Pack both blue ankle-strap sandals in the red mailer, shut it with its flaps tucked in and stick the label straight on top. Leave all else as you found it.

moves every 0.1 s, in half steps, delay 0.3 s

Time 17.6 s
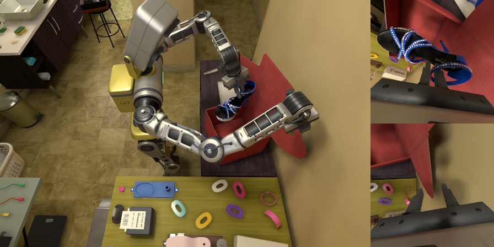C558 R600671345543589513586455525046e518661322 L559691400535590474587479544011e517647485

L531516436498510500500e500518426
L518508466
L507502491
L502498502
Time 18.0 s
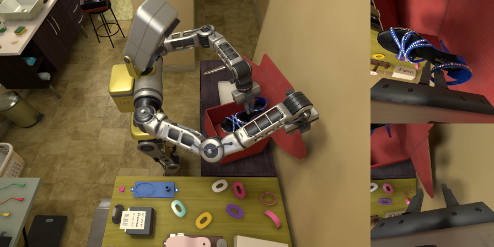C558 R600671345543589513586455525046e518661322 L567695381531590469593478530011e520652466

hold
L500502500502500502500
L498522502508498503500
L496548502513498505500
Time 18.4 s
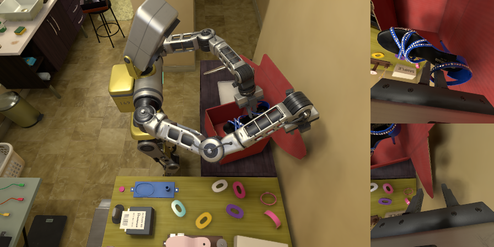C558 R600671346543589513586455525046e518661322 L568696378531590468593478529011e519653460

L496578500511498505500
L498598500
L498608502e506552501
L500608502e502548502
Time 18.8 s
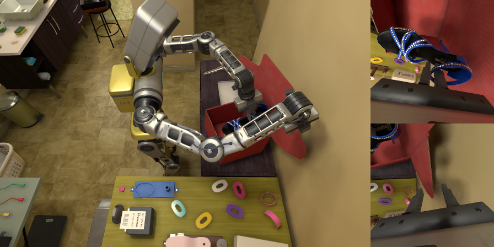C558 R600671345543589513586455525046e518661322 L568703378529592474593478528011e519655457

L500606500
L498604498
L498590500
L498572502
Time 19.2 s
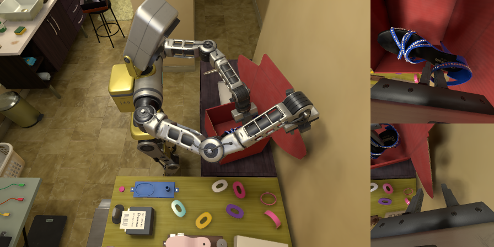C558 R600671346543589513586455525046e518661322 L568727379529592475593478529011e520666456

L498548500
L500530500
L500514500
hold
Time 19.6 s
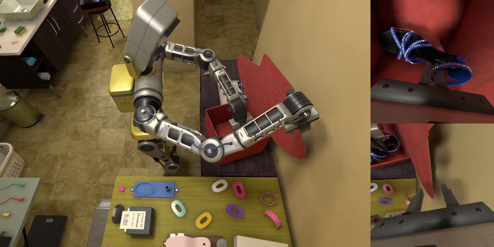C558 R600671345543589513586455525046e518661322 L568745378529592475593478529011e519677454

hold
hold
L498504500500500500524
hold
hold
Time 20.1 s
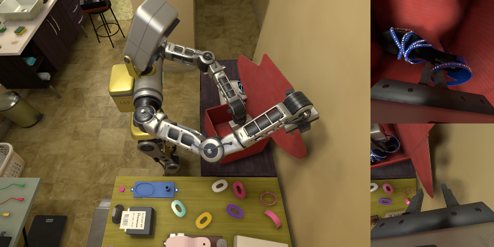C558 R600671345543589513586455525046e518661322 L568748378529592475593478529011e519680453

hold
L499482506
L496452517e511464527
L493422527e513444545
